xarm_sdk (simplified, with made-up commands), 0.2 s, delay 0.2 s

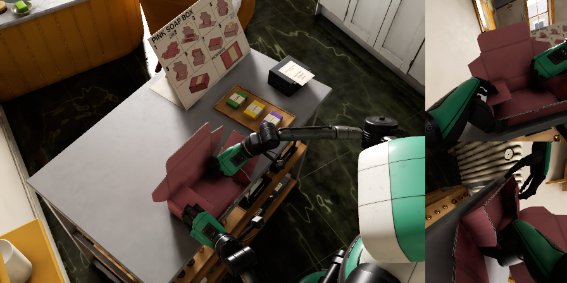R 600 -106 782, 65 -6 -76, 2 100 -7, 0, tips 14 39 123, 21 53 126, 3 49 124, -11 45 120, -27 49 109. L 515 70 811, 42 -40 -81, -90 -9 -42, 70, tips 14 -7 125, 21 -86 126, 6 -99 124, -13 -99 120, -28 -92 108. Base. Camera 172 475 1904, 36 -47 -81, -80 -60 -1
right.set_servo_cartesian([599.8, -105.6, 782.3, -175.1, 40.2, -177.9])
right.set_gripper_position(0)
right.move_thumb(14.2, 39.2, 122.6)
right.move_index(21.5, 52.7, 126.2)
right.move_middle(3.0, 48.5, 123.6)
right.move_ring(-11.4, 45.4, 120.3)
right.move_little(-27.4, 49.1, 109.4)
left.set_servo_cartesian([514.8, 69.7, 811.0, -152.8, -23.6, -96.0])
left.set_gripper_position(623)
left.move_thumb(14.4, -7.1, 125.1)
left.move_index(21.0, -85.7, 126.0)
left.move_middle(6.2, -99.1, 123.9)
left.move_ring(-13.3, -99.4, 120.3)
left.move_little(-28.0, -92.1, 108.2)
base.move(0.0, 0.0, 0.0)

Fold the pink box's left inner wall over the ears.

right.set_servo_cartesian([599.7, -105.4, 767.3, -174.9, 38.4, -177.6])
right.move_thumb(20.2, 71.3, 105.6)
right.move_index(18.6, 30.2, 115.8)
right.move_middle(4.6, 40.8, 119.6)
right.move_ring(-11.0, 43.3, 119.3)
right.move_little(-28.0, 49.2, 109.4)
left.set_servo_cartesian([517.3, 67.1, 791.0, -156.9, -24.3, -95.2])
left.set_gripper_position(617)
left.move_thumb(14.9, -5.2, 124.9)
left.move_index(21.2, -87.4, 125.9)
left.move_middle(4.5, -93.8, 126.0)
left.move_ring(-12.3, -86.3, 121.4)
left.move_little(-27.0, -88.6, 109.2)
base.move(-0.2, 0.1, 0.0)
